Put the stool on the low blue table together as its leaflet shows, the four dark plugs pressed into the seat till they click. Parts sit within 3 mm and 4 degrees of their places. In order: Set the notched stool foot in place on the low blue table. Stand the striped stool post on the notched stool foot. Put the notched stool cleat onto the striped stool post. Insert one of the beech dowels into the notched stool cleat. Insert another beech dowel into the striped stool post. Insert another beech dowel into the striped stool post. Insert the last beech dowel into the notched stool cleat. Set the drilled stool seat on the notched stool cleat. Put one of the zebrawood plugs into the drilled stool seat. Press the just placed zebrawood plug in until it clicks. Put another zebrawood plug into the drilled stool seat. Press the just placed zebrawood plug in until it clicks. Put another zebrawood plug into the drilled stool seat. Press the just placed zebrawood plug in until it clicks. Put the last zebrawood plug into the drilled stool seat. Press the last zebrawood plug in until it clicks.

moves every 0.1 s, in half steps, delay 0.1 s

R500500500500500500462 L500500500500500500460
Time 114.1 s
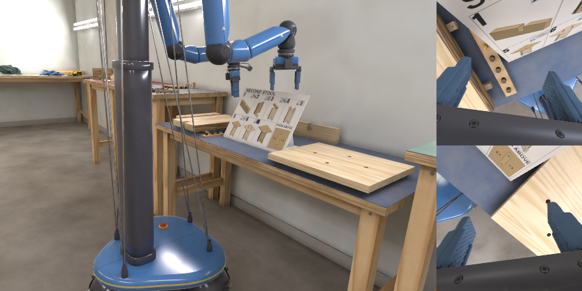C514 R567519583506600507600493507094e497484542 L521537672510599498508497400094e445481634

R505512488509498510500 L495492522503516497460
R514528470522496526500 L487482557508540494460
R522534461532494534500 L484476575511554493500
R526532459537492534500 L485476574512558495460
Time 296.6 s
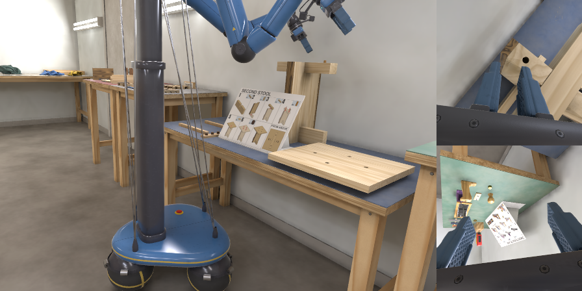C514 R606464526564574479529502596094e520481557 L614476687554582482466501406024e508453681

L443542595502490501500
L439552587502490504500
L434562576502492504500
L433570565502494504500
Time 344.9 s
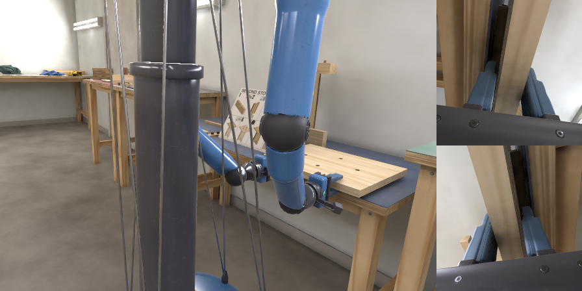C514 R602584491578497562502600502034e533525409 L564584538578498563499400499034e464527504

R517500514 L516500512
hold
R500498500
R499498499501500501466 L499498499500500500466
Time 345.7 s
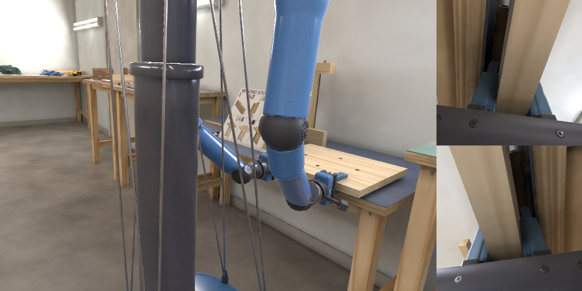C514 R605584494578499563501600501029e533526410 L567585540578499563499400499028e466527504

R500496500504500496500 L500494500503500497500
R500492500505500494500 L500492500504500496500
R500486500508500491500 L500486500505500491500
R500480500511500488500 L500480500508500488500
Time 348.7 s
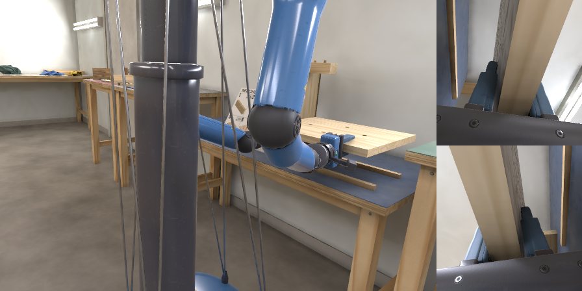C514 R607547496578492562506600505032e524520395 L570547542579491561493400495032e447525503

R503382508510502490500 L503382508
R502384510 L503386511
R500390511508502491500 L500392511507498487500
R500394511 L499394513
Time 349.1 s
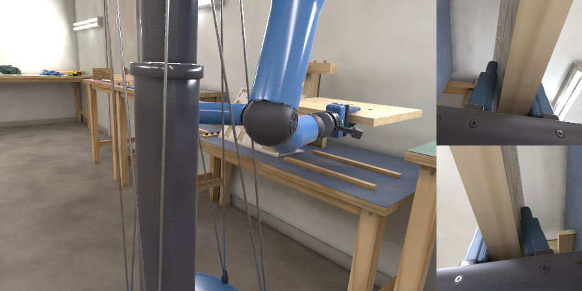C514 R609525498578492562506600505031e522519392 L571525544579490561492400494032e445525502

R500392511 L502394513
R502392513 L502394513
R503390514 L500392514507498487500
R503386514 L503392514
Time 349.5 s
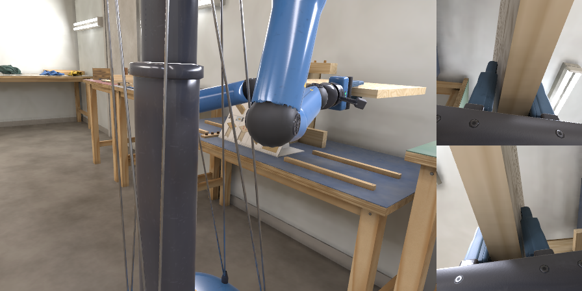C514 R609505501578492562505600505031e525521395 L572505547579491561493400495032e448525501

R506386514 L506392517
R505394521 L506398522
R504404531 L505406532
R504416545 L504418545
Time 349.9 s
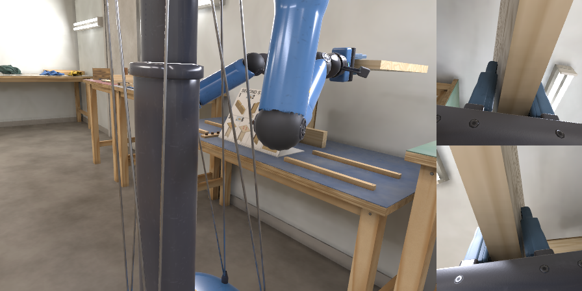C514 R610486505579494562505600503031e532525406 L573486552579493560495400496032e458527502

R503428558 L500426558
R501444572 L498442572
R500458582 L497456582
R498468589 L496466589
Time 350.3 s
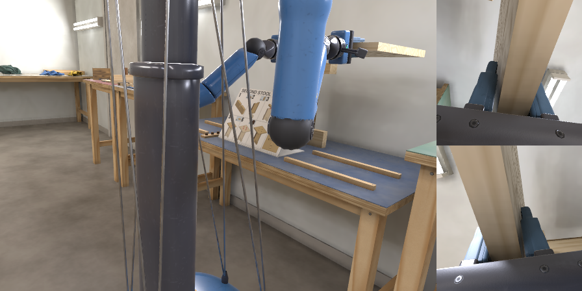C514 R611476519579493561506600504031e542528425 L574477566580492560494400496032e469528504

R499472592 L497472593
R499472592 L496472595
R499472592 L494472594
R497474591 L494474594
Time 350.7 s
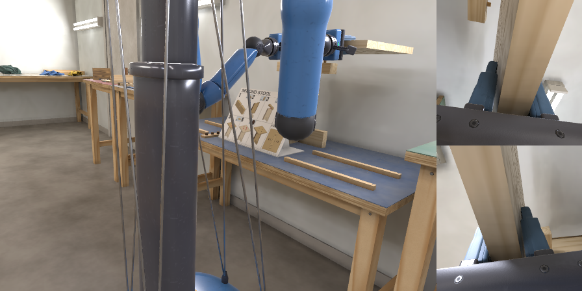C514 R612474540579493561506600504032e547525445 L575474587580492560494400496032e478526513

R496476589 L496474592
R493476589 L493476592
R493476589 L490476592
R490478587 L487478587
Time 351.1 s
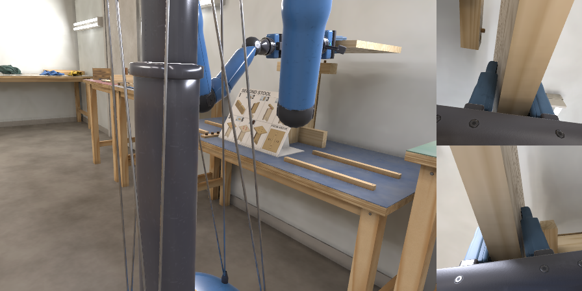C514 R612473562579492561506600505032e550519462 L575473608580492559493400495032e485523525

R488480582 L486480582
R485482577 L484482581
R483482577 L483480580508494486500
R483482577508498491500 L481480578
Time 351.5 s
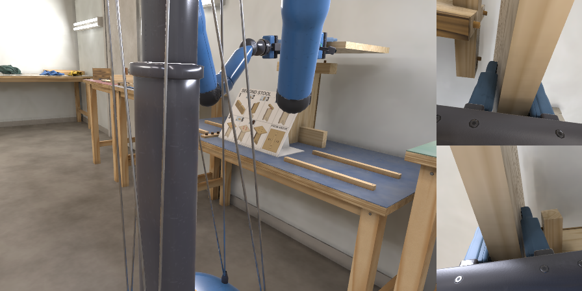C514 R611473582579492561506600505032e551512476 L573473628580492560493400495032e488519537

R481482578 L478482578
R480484577 L478484578
R481484576 L480482577
R481486570510498493500 L481484573
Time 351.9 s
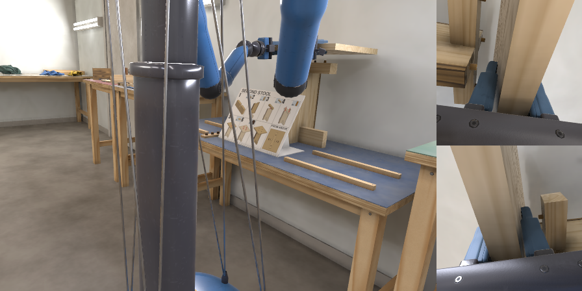C514 R608474601579492561506600505032e550500490 L570474647579492560493400496032e490513548

R483488561 L481486564508494486500
R486490544508496491500 L484490546
R488490527 L490488529
R490490513 L492486514
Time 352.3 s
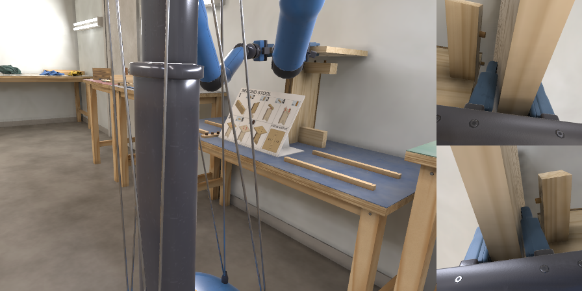C514 R605476615579492561506600504032e550489500 L567477661579492561493400496032e490507556

R492488506 L492484509
R494486500 L494482503
R496482496 L496478499
hold
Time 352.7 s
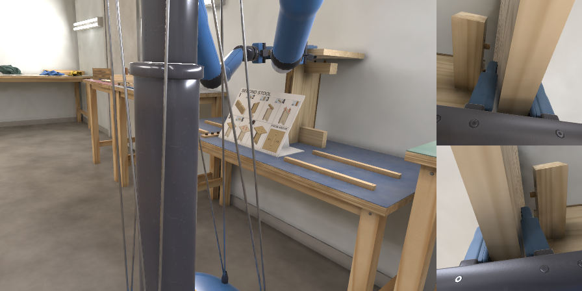C514 R605478619579493561506600504032e550484503 L567479665579492561493400496032e490506558

R495478487
hold
hold
R494484480513498493500 L495478485512496487500
R492490476 L495482482
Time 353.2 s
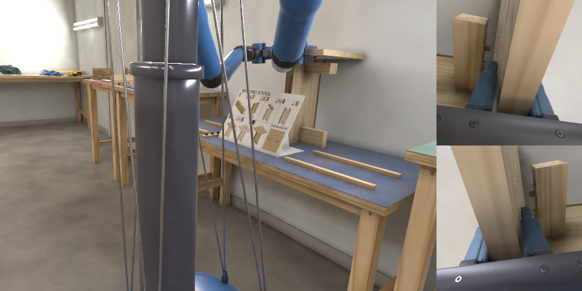C514 R605479619579492561506600505032e550485502 L567479665579492561493400496032e490506558

R492490479513498493500 L495484482512496487500
R494486483 L495480487
R495482485 L497478489
R494480486
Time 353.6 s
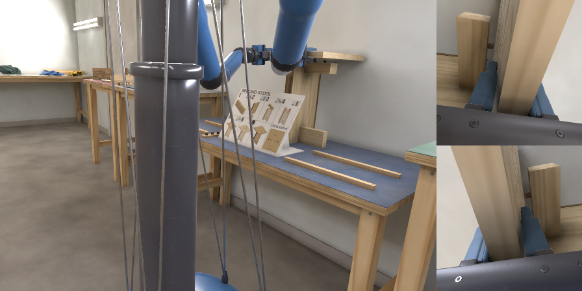C514 R604481618579492561506600505032e549487501 L567481664579492560493400495032e490507556

hold
hold
hold
R495482487 L497478489511496486500
R497486489 L498482490
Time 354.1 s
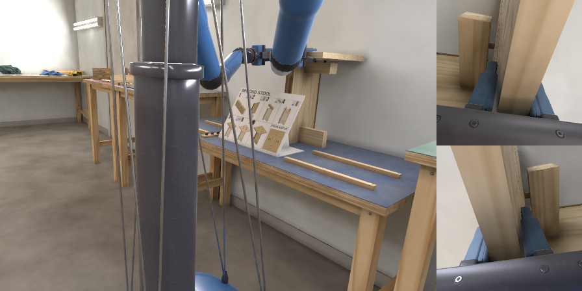C514 R604481618579492561506600505032e549487501 L566481664579492560493400495032e489507556

R497488489511498491500 L497484492511496486500
R495488487 L495484490
R495488487 L497484489
R495486487 L497484489
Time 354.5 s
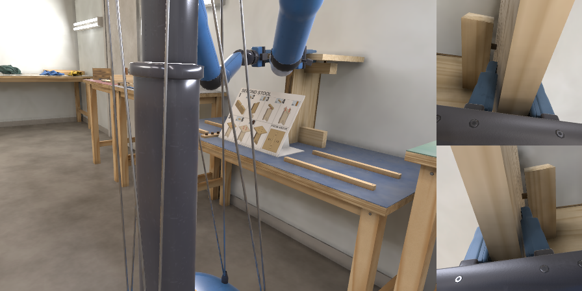C514 R604483618579491561506600506032e549486501 L566483664579491560493400494032e489508556

R497486486 L497484489
R497488486 L497484489
R495488487 L497484489
R495486487 L495482490
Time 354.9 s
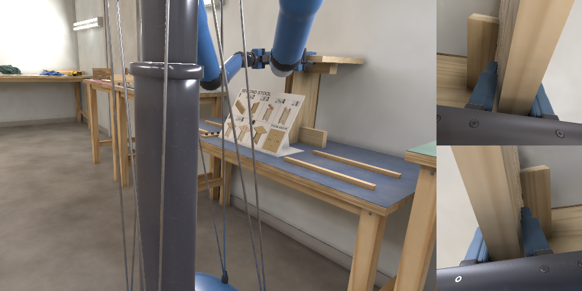C514 R604485618579491561506600506032e549486502 L567485664579491560493400495032e489508556

L495484490
R496488493500500500500 L496486493504500493500
hold
hold
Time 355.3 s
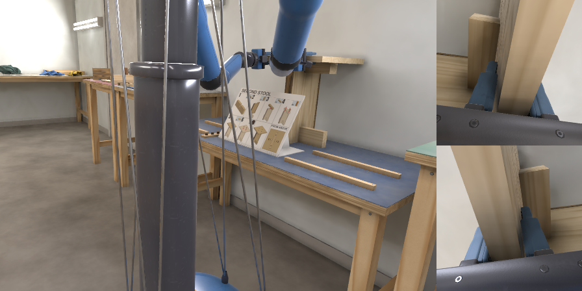C514 R604485618579495561504600503030e549486502 L566485664579492560494400496031e489508556

hold
hold
hold
L497488494504500493500
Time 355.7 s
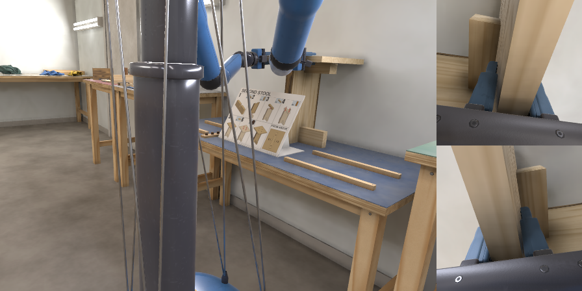C514 R604485618579495561504600503030e549486502 L566485664579492560494400495031e489508556

hold
hold
hold
R500486492507498493537 L496488493505500491536
R498490490 L496494493501500499500
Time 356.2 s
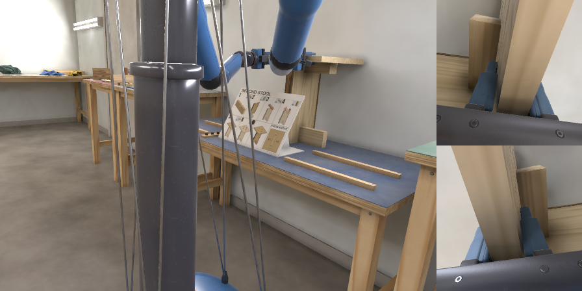C514 R604485618579495561504600503030e549485502 L566485664579492560494400496031e489507556

hold
hold
hold
L501506496
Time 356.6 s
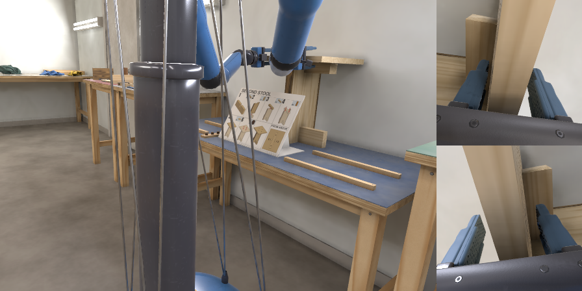C514 R604484617579491561506600506067e549486501 L566484664579492560494400495066e489507557

R501504501501500499500
R490504490 L491504489501500499500
R471504475 L471506470503500497500
R449504458 L449504452
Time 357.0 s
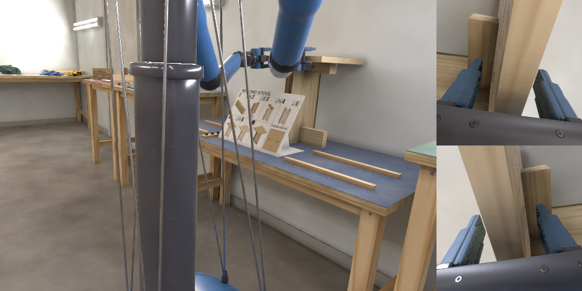C514 R601485615579491561507600506067e548490499 L563485661579490560492400494067e487510553

R433500445 L433498443
R430500440 L429496444
R437500441501502501500 L435500447499500499500
R461510433506506508500 L446506455486498492500
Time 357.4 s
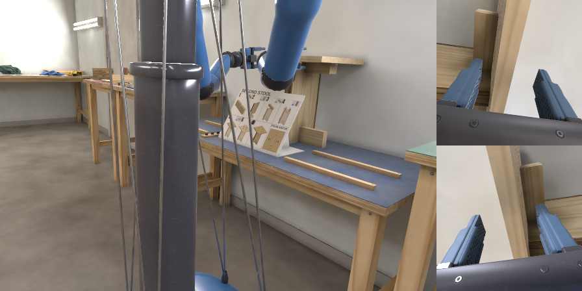C514 R586485602579491561506600507067e541504487 L548485648579490560492401494067e479519541

R489524415513510515500 L457514467468496484500
R514536401518514522500 L467518474455496477500
R531542394521516528500 L475522480451494473500
R536544391521518531500 L481524482450492472500
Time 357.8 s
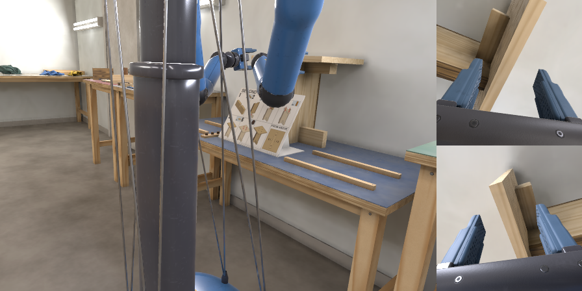C514 R588493581585498553491598519067e540514473 L540489642576497565475406524067e476522533

R534546391521520531500 L484526482447492472500
R532546393518522531500 L484526482447492472500
R531548392517522532500 L484528482448490470500
R529550390515520533500 L485530481448488470500
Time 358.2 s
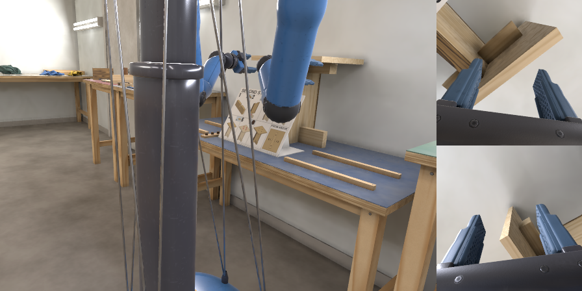C514 R595503557591512541472590535067e542522458 L537495638571508570454430555067e474524527

R525550389514522535500 L487530479448486470500
R522550389511522535500 L488530478450486472500
R522552389510522536500 L488530478450484472500
R518552391507524537500 L487532476448482473500
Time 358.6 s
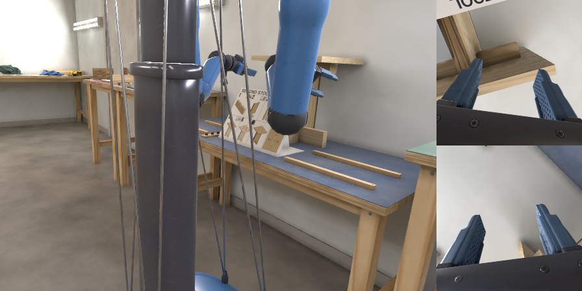C514 R600514532590534529456576547067e543526442 L534502633566520572435468569067e473525522

R514552389505526538500 L487532476450482472500
R512552388504526539500 L487534476450480472500
R511552386501526540500 L488534475450478472500
R509550385500528541500 L488532475452476472500
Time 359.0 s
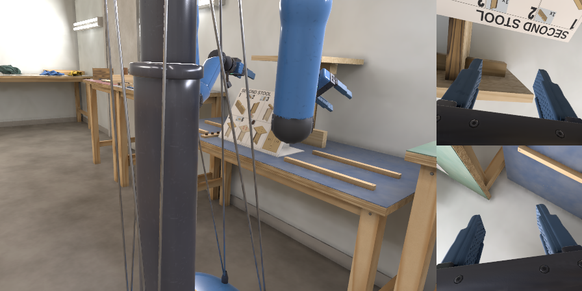C514 R603525508580558515446560559067e542527429 L531510628561534572422510562067e472526518

R509548385501528542500 L488532475452474472500
R511546386503530541500 L488534475451474473500
R511542386503532541500 L488532472453472475500
R515538388505534538500 L488532472455470474500
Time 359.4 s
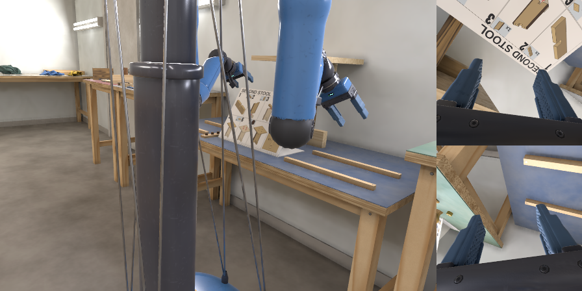C514 R605535483559580501444541572067e539527420 L528517622555548569418545534067e472527515

R522536389508538535500 L488532472455470474500
R529532390509540531500 L489530471455468474500
R535528393512540525500 L489530471454466476500
R538526393513540518500 L491530469455466477500
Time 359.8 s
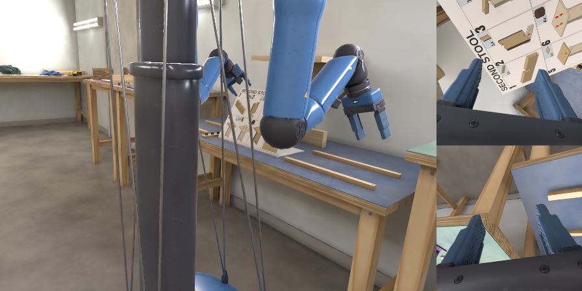C514 R611542459538592495459522588067e533527419 L525524615549560563425566495067e471527513

R541522393515540514500 L491530469458464477500
R541520393514540508500 L492528468458462477500
R538518390514540502500 L492528468457462479500
R533516389513538498500 L493526466458462480500
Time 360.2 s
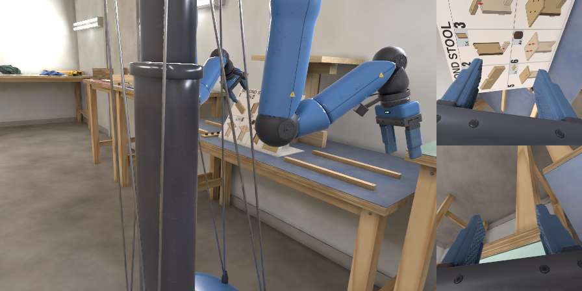C514 R619547435530595497486508599067e532527424 L524531608544572555445569453067e471527511

R531514389510538495500 L495526465458460480500
R520510417506528497500 L495524465458460483500
R509504462501512499500 L495524465460460484500
L496516475470470488500
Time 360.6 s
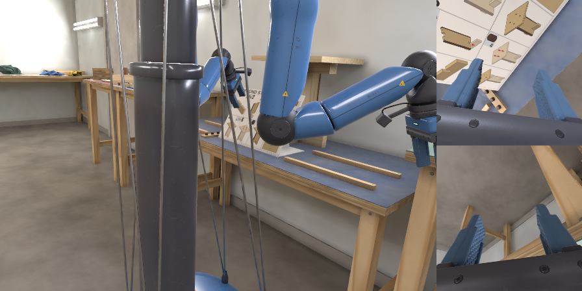C514 R624549418530595497505502600067e534527426 L522537600539581543474555421067e470527511

L498506487486486495500
hold
L500500500
hold
R501498499 L500496500
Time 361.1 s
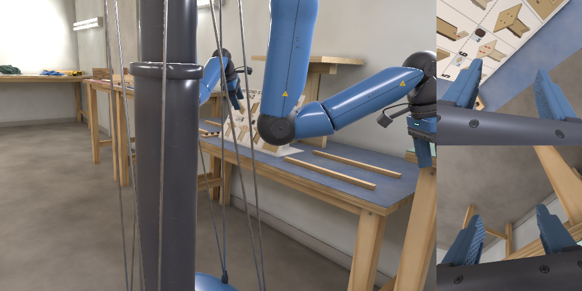C514 R624549418531595496505503600067e533527426 L522538599538583541480550416067e471527511

R500488500e500488500 L500486500e499488499
R500474500e500472500 L500474500e499474499
R500464500e500462500 L500464500e499462499
R500454500e503460500 L500456500e500460500
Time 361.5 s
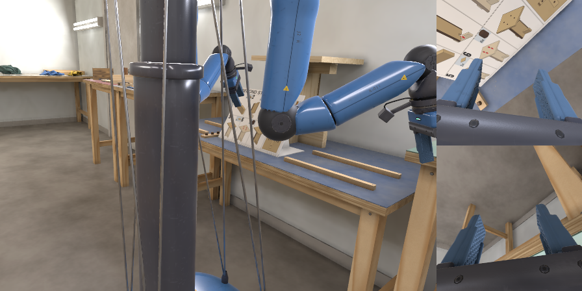C514 R624544418531595496505503600067e534522426 L522532599538583541480550416067e471522511

R500448500e506460500 L500448500e502458504
R500452500e503460500 L500450500e502460504
R500458500e500460500 L500456500e500460500
R500458500e500460500 L500460500e499460499
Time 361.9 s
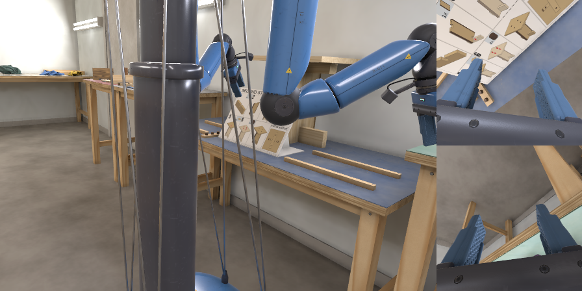C514 R624534418531595496505503600067e534515426 L522523599538583541480550416067e471515512

R500458500e500460500 L500460500e499460499
R501462499e499460501 L500462500e498460496
R501460499e500458500 L500460500e499460499
R500458500e500458500 L500458500e499460499
